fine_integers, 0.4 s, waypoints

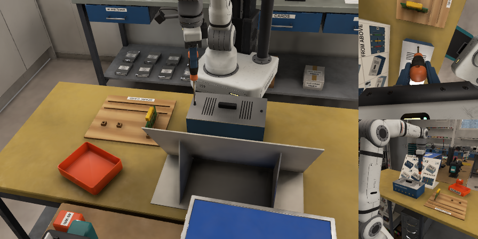R 518 110 1145, 1 1 -100, -85 -53 -1, 31. Camera 1295 542 1712, -62 -40 -67, -49 87 -7
51770,11003,114462,-27340,15240,-71,3094

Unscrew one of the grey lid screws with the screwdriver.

51629,10710,114048,-31360,385,-140,39
